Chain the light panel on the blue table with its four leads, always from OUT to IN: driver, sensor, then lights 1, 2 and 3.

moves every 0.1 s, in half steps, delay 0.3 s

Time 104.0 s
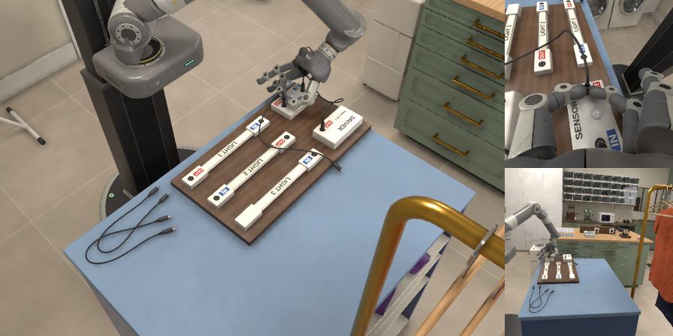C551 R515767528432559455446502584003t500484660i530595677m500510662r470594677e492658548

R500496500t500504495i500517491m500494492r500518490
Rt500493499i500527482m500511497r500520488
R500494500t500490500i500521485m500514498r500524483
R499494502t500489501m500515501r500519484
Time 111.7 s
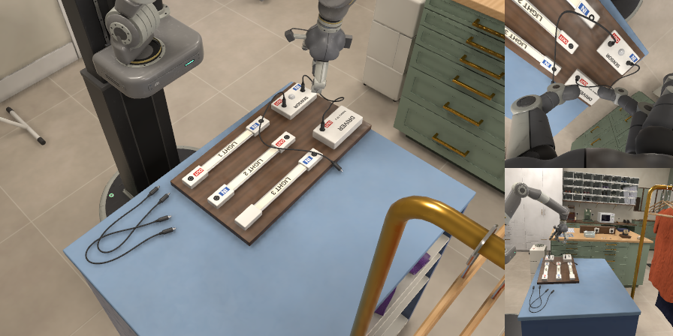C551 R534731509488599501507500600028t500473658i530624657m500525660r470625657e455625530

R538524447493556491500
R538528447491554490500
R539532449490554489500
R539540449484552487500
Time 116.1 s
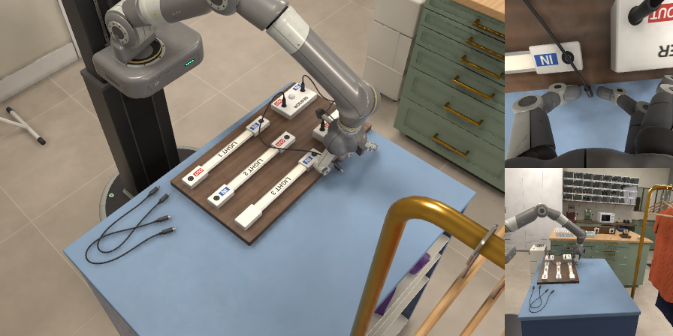C551 R548777473491599512577499563023t500476657i530624658m500523660r470622659e481659507

R500504500501500498500m500495500
Rt500503501m500495500
Rt500503501m500495500
Rm500495500
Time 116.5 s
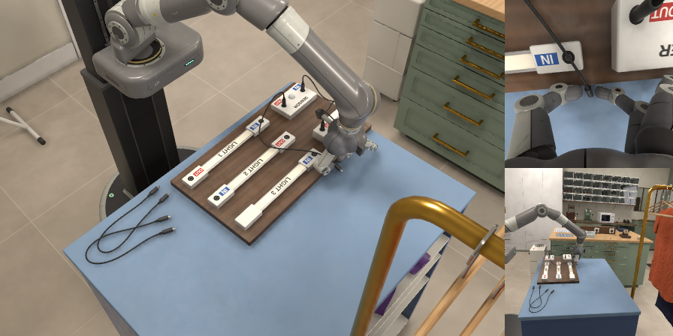C551 R548777472491599512577499563017t500478657i530623658m500519660r470624658e481659507

Rt500503500m500495500
Rt500504500m500495500
Rm500495500
Rt500500501m500498500
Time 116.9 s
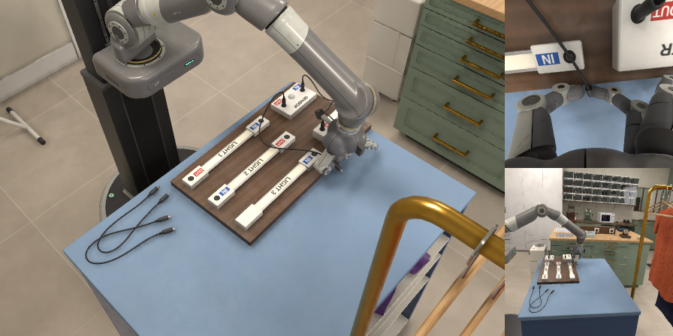C551 R548777472492599512578499563010t500481658i530623658m500514660r470625657e480658507

Rt500506496i500499500m500488492r500497503
Rt500513492i500496503m500477483r500493506
Rt500519487i500493506m500469475r500493506
Ri500494505r500492506
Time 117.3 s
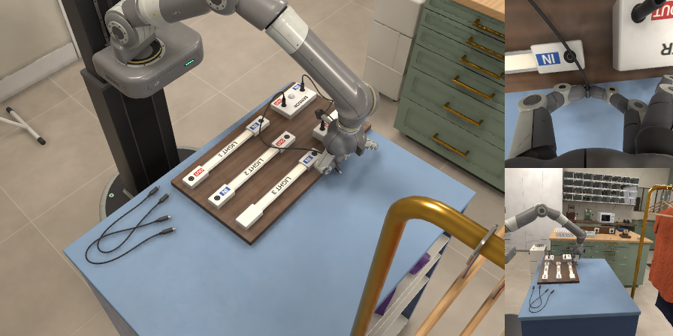C551 R548777472492599512578499563005t500483658i530623658m500511661r470625657e480658507

Rt500521487i500495504m500468475r500492506
Ri500494504r500492506
Rr500492505
Ri500495503r500492505
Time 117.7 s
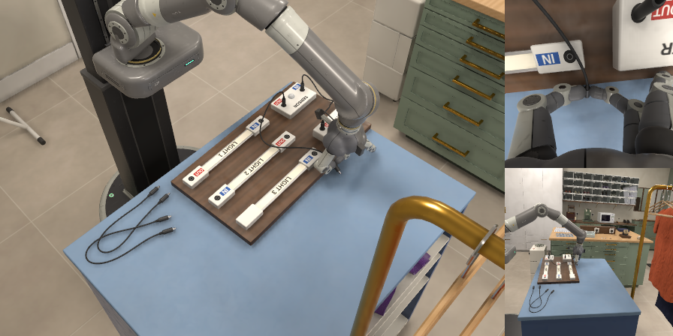C551 R548777473492599513578498563004t500483657i530615665m500510660r470616664e480658507

Ri500493504r500492505
Ri500492505r500492505
Ri500492505r500493504
hold
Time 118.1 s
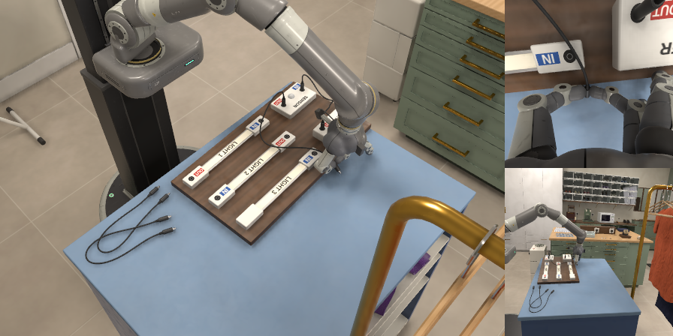C551 R548777473492599513578498563004t500483658i530612667m500510661r470606670e480658506

Ri500492505
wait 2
R498500499i500492505r500498500
R498490499
R495470502497498501500i500492505r500498501
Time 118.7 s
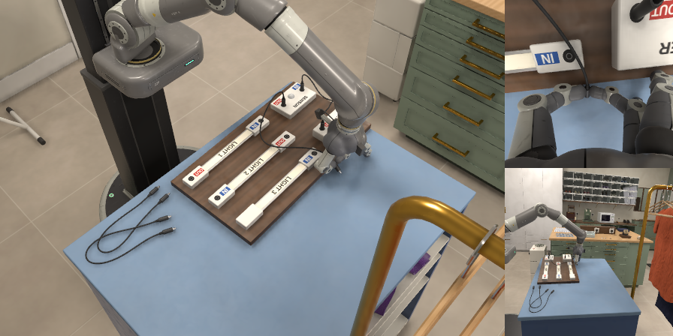C551 R548777473493599513577497563004t500483658i530610668m500510661r470599675e480658506

R491448505496496500500r500498501
R486424512494492499500
R482406516494488498500
R476392520493486495500
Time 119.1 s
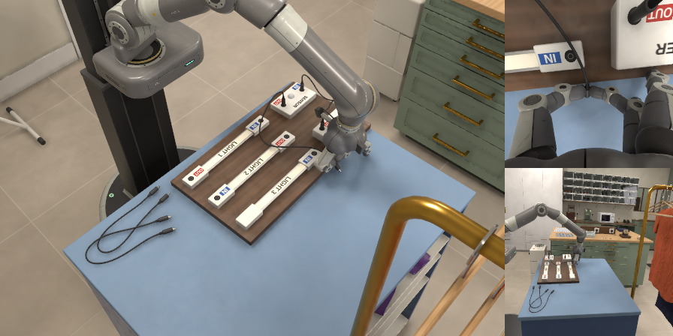C551 R548774473492599513577498564004t500483658i530603673m500510661r470597675e479656507

R472388520493484495500
R469396526494480498500
R467408527496476498500
R462432532499468502500
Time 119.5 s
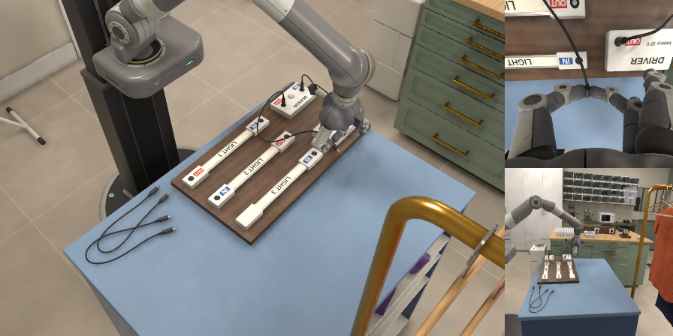C551 R544754476494600507572499570004t500483658i530601674m500510661r470595676e470642514

R455452533502460505500
R452476536503454508500
R450492541504448511500
R449500543503446512500
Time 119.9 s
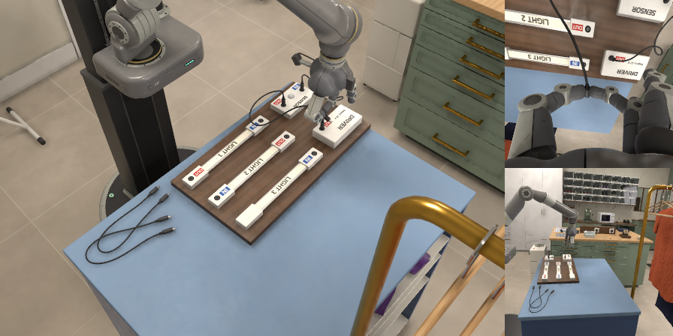C551 R536734482496600503557500582004t500483658i530601674m500510661r470595676e457629521

R447500542503444512500
R446500544503444512500
R447502542501446513500
R451506542499450517500
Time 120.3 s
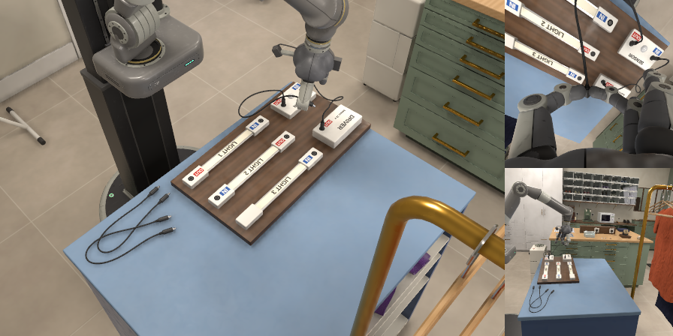C551 R525731491488599502521501598004t500483658i530601674m500510661r470595676e450624526

R456512537497456523500
R464524532491466531500
R469534530485474539500
R477544527482482547500e583540510
